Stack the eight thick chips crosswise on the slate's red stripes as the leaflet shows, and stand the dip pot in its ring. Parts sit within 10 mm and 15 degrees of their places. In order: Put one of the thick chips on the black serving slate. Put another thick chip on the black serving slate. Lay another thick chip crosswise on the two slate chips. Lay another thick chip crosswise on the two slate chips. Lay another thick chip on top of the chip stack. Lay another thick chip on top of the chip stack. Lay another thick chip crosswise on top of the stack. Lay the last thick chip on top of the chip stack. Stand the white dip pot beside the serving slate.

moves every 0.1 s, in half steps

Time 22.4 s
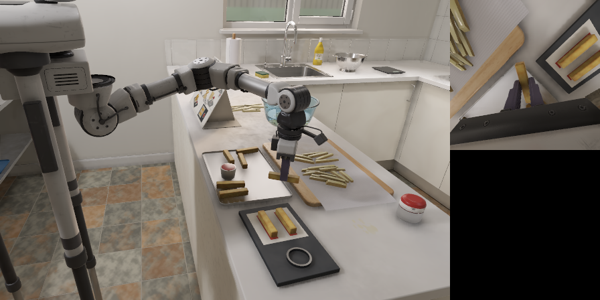C527 R548614440500600500474500403017e488556508

R490496393499460498500
R484500395499460498500
R479502397499462498500
R476508402500462500500
R477512410500462500500
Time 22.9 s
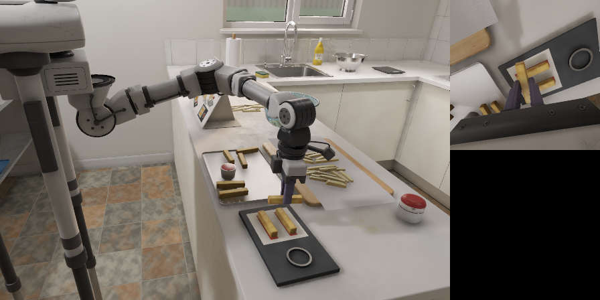C527 R544614413500600500509500400017e494554489

R483518432500466500500
R488520457499474498500
R493514481499486498500
hold
R499500498498500501500
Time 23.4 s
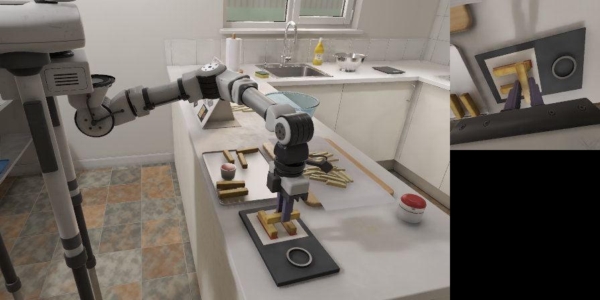C527 R541618403500600501528500404017e496555482

hold
R500502500
R500514500
R500524500
R500524500
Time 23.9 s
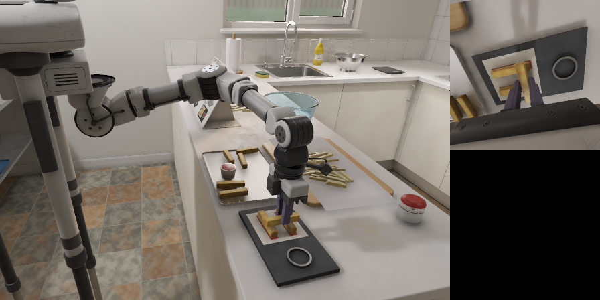C527 R541620403500600500528500404017e496556482

R501516502500500500515
R501508502
R500502500
hold
hold
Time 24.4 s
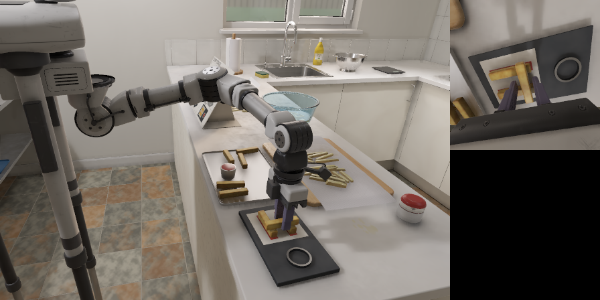C527 R541622403500600500528500404032e497557482

hold
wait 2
R497482503
R493464509
R481450528
R467450549
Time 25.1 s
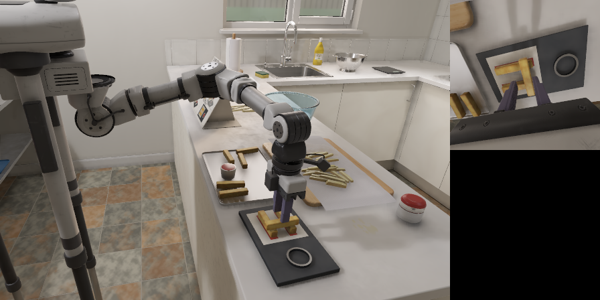C527 R539616405500600500528500404032e495554485

R454462566
R447480575501502502500
R442496579e470506590
R441506582e469528595
R443518581500502500500e464526592
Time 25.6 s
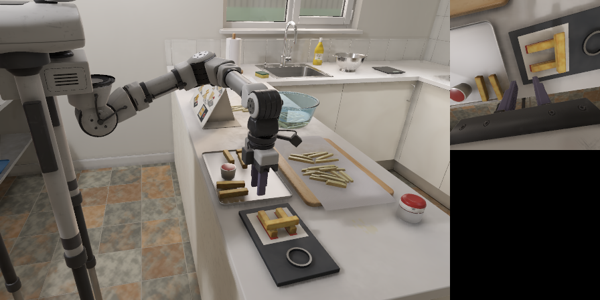C527 R525611425500600500527500404032e487551507

R444524578
R445532571501502502500
R453538564501502502500
R468540546
R480534527
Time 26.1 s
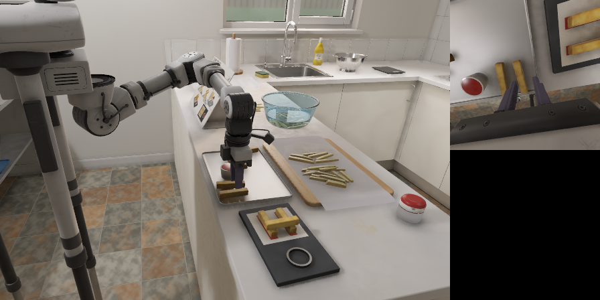C527 R513620442501600500526500403032e477555525

R491520510
R497508503
hold
hold
R503518501500502500497
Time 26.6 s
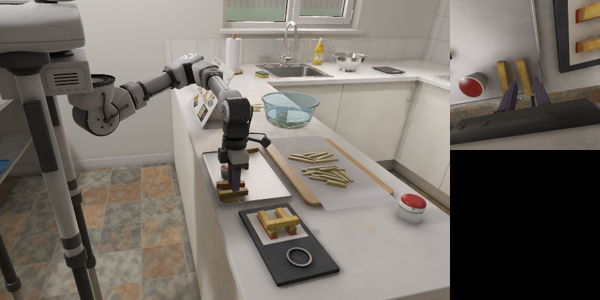C527 R512623444500600500526500403032e476556527

R503534503
R503534501
R500524500
R500512500500500500497
hold
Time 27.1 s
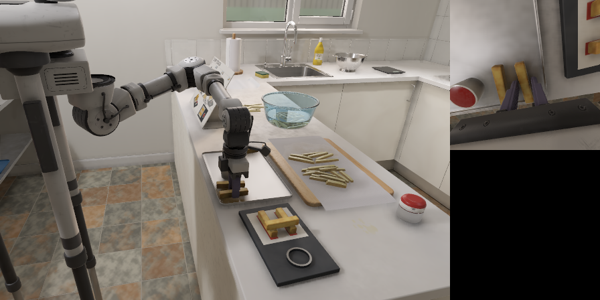C527 R512629444500600500525500403026e477559527

R500500500500500500497
hold
R500498500500500500497
hold
R500500500500500500497
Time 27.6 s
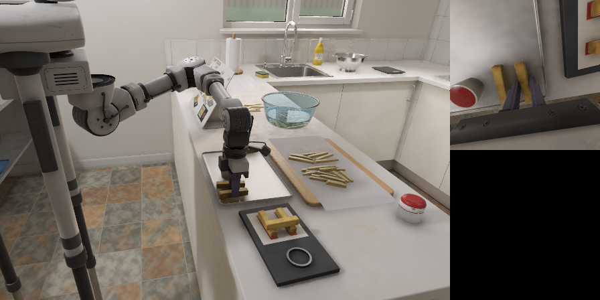C527 R512629444500600500525500403020e477559527

hold
R500500500500500500497
R500498500
R503484497
R507466491
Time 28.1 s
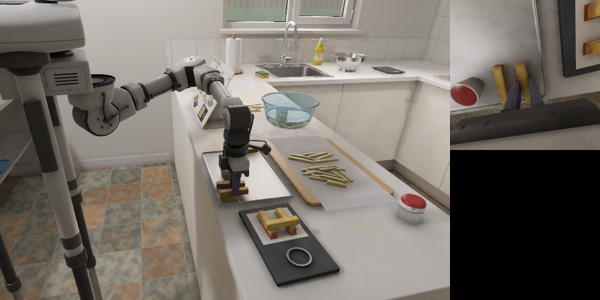C527 R513627444500600500525500403017e477558526

R521450475500498500500
R535444461
R547450448
R554458439500498500500
R560470431
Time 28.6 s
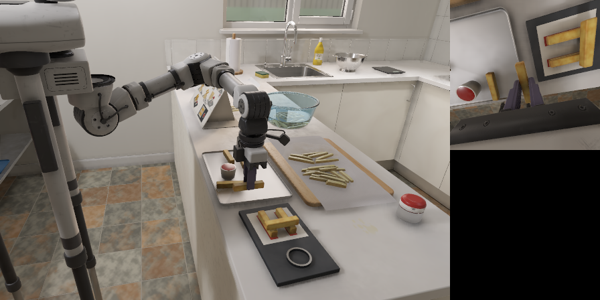C527 R523614431500600500527500404017e484553515

R562480430500498500500
R559494433
R554504439499498498500
R539516456
R522524473
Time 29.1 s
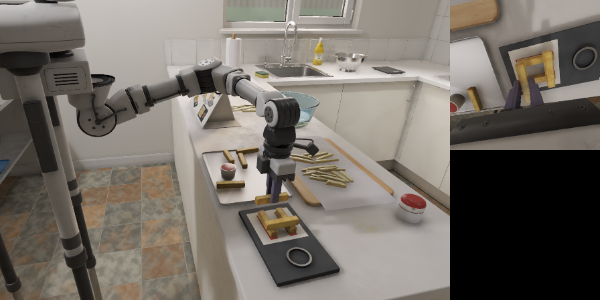C527 R536615416499600500528500404017e493555497

R511518490
R503508497
hold
hold
R501516502500498500500
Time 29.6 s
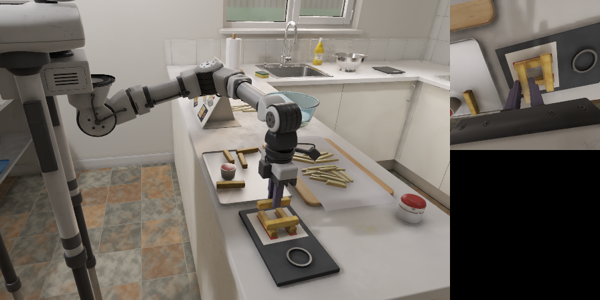C527 R537616415500600500528500404017e494556495

R501530502
R501532502
R498522501500500500515
R498512501
hold
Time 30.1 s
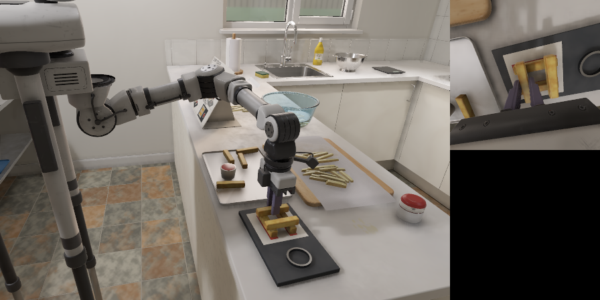C527 R537622416500600500529500404017e494559496

hold
hold
hold
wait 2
R501484502500502500500
R498468507500506500500e496492506
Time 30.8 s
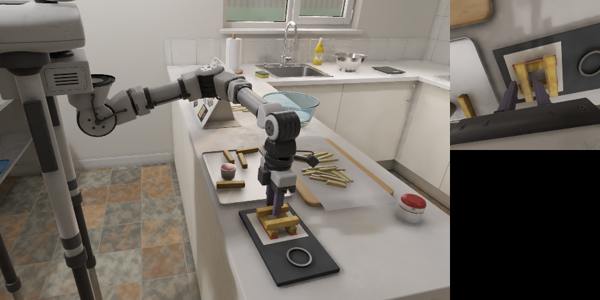C527 R537620416500600500528500404032e494558496

R494454519500514500500
R487450535500524500500
R483452553502532499500
R478460566502536499500
R476472573501536502500
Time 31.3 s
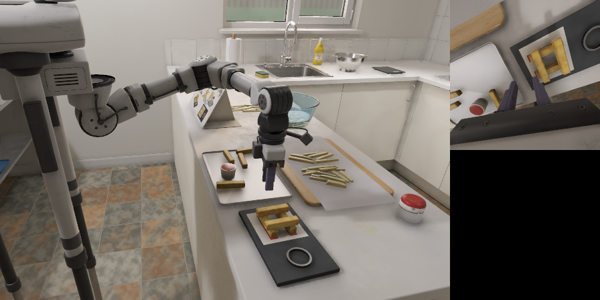C527 R534610426501600500506500400032e489554505

R475482577501536502500
R475490577501538502500
R474496578500538500500
R474500578500538500500
R474502580501536502500e456522565
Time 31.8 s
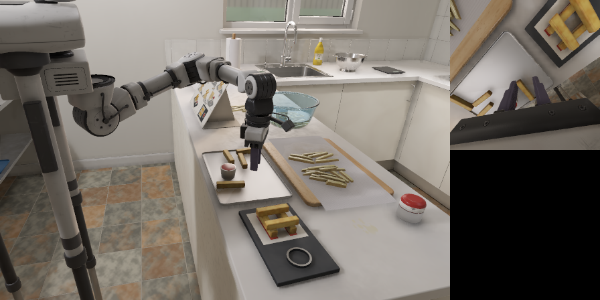C527 R527607447501600500472500404032e478554523

R474506580501536502500e455524562
R475508577501538502500
R474510578501538502500
R474512578500536500500
R475516577500536500500
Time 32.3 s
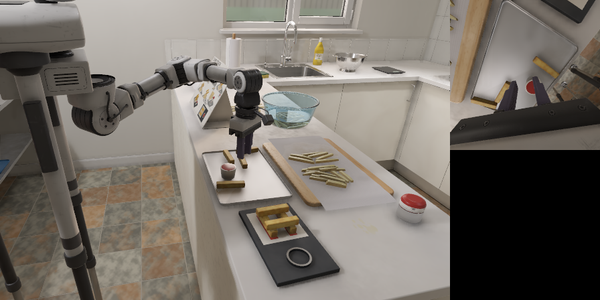C527 R520609467500600500442500418032e465560539

R475516577500538500500
R475520576501538502500
R475522576503536501500
R475524576502536499500
R474526574500538500500
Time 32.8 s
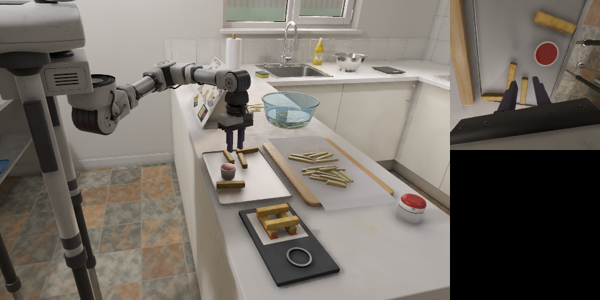C527 R513615489501600500416500445032e449567550

R476528569501538502500e445536529
R480530561501536502500
R487530545500530500500
R491526529500524500500
R496516512500514500500
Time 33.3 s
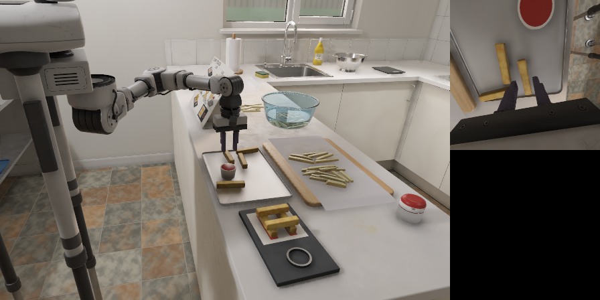C527 R510622501500600500405500470032e438574556

hold
hold
hold
R500518500502500499497
R500534500
R500534500
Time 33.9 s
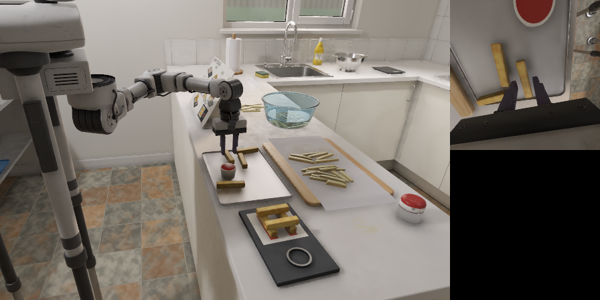C527 R510626501500600500404500471032e437576556

R500522500
R500510500
R500504500500500500497
hold
R500500500500500500497
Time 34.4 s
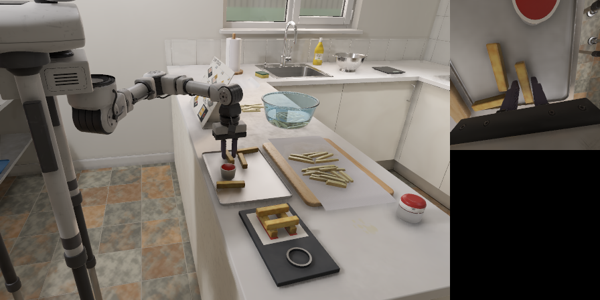C527 R510629502500600500404500471026e437578556

hold
R500498500500500500497
hold
R500500500500500500497
hold
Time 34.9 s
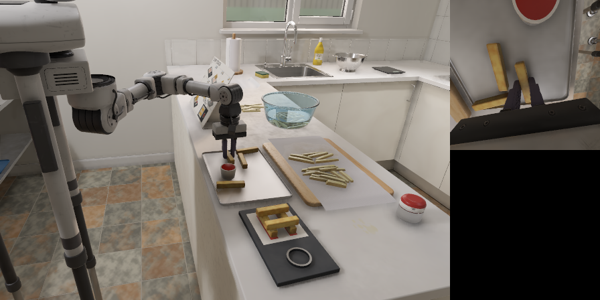C527 R510629501500600500404500471018e437578556

R502498499500500500497
R504484494
R510466486
R522452466
R535448444
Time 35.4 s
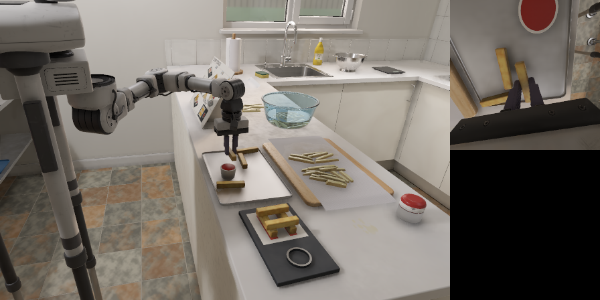C527 R511624499500600500404500471017e441574554

R543454426
R548462418
R548468412
R548474410
R544480407
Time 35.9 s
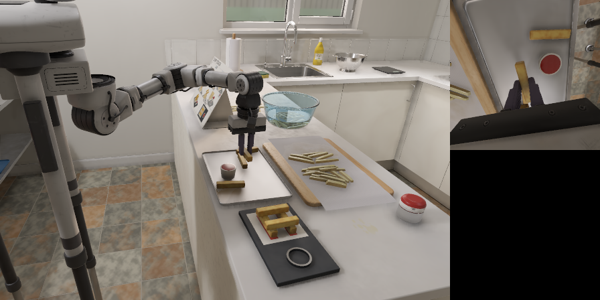C527 R524613477500600501404500471017e462567542

R539484404
R534486402
R531486399e567494428
R524490397
R519494395
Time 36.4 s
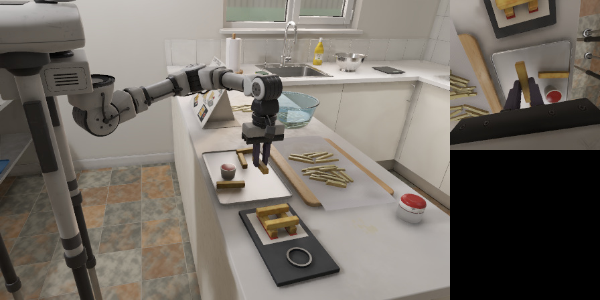C527 R532609451500600501404500471017e481564524

R512496395
R508496395
R504500396
R500504396
R497510401
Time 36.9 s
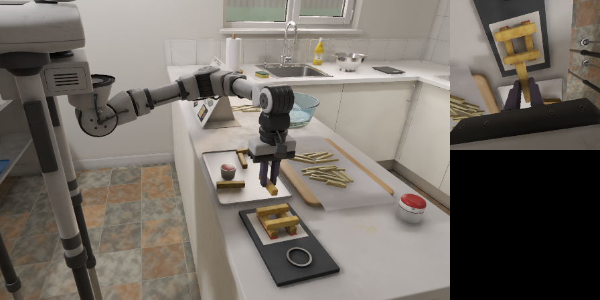C527 R534609423500600501404500471017e492562503

R496514410
R496518431
R496520455500502500500
R499514479
hold
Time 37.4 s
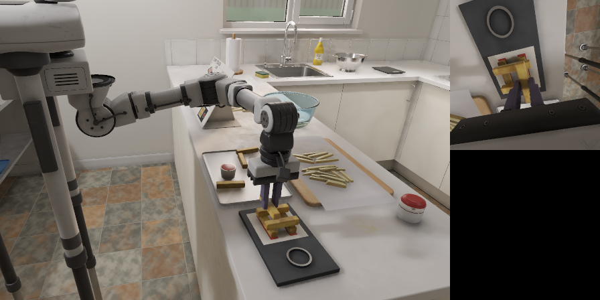C527 R533613408500600501404500471017e497563490

R500500500497500499500
hold
hold
R500512500
R500522500
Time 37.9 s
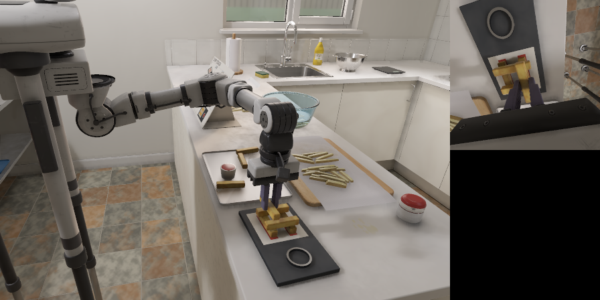C527 R533614407500600500404500471017e497564490

R498524501
R498516501500500500515
R500508500
hold
hold
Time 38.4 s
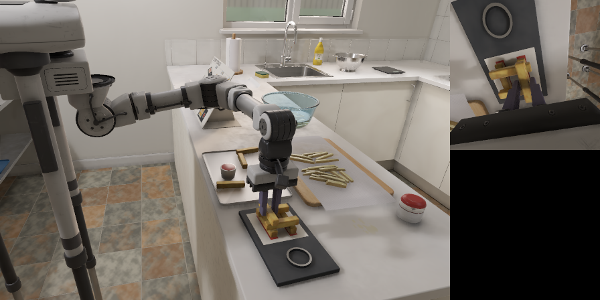C527 R533618407500600500404500471028e497565491

hold
hold
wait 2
R500482506
R499462515
R496450540500502500500
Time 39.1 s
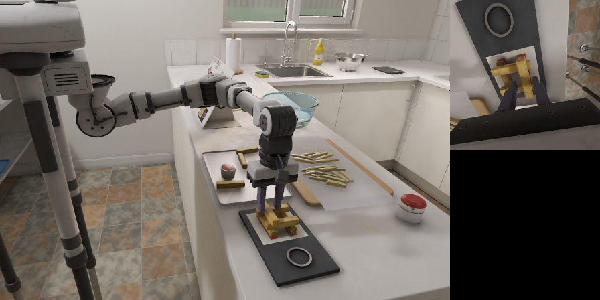C527 R533614409500600500404500471032e496564492

R490452566
R488464590500502500500
R488476600500504500500
R486490606501504502500e461506585
R486498606501504502500
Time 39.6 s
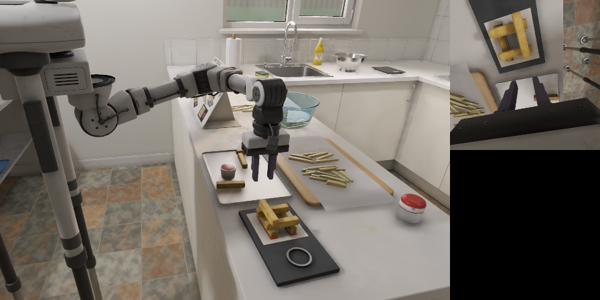C527 R530606431500600500403500474032e488560511

R486506606501504502500
R486510606500504500500
R486514606502504499500
R486516606503504501500
R486520606501504502500
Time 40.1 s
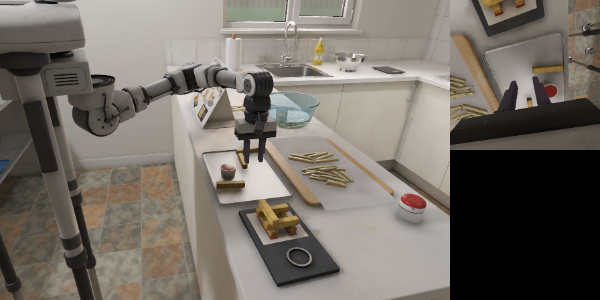C527 R526609459500600500402500478032e474564532

R487524603501504502500
R487528603500504500500
R486530601500504500500e436530552
R486534595500504500500e441532543
R489536585
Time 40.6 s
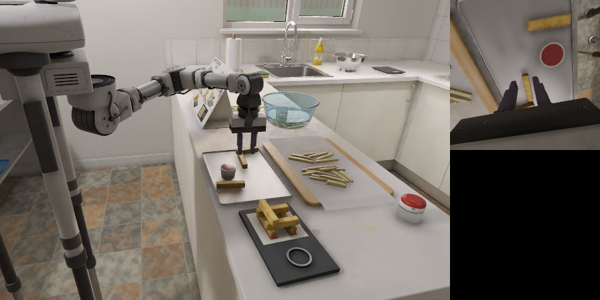C527 R523616485500600500402500482032e457571546

R491536563503502501500
R496532540503504501500
R498520518500502500500
hold
hold
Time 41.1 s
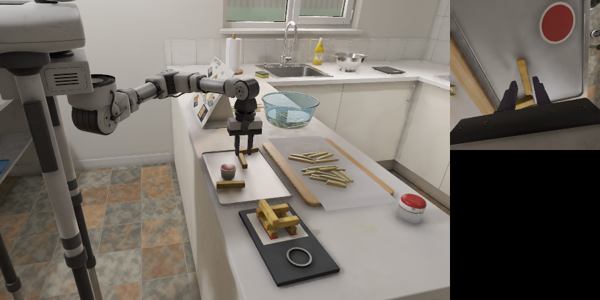C527 R522623495500600500401500483032e451575550

hold
hold
hold
R500518500500500500497
R500534500500502500500
R500534500
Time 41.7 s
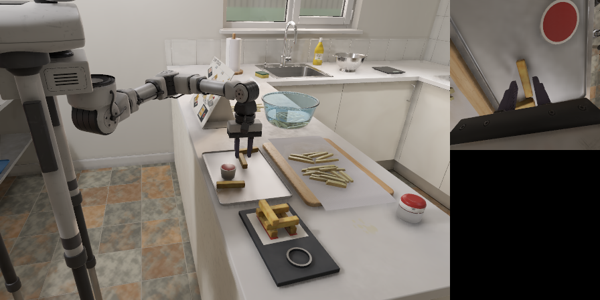C527 R522626495500600500401500484032e451576550

R500522500
R499510498
R500504500500500500497
hold
R500500500500500500497
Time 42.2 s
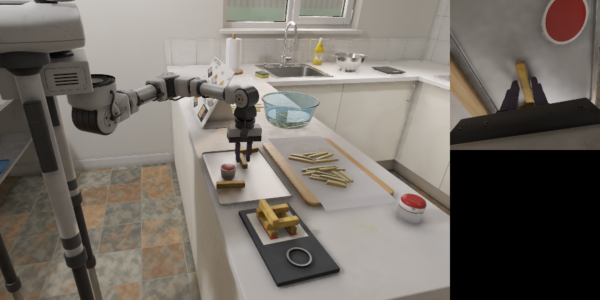C527 R522629495500600500401500484026e451578550

hold
R500500500500500500497
hold
R500500500500500500497
hold
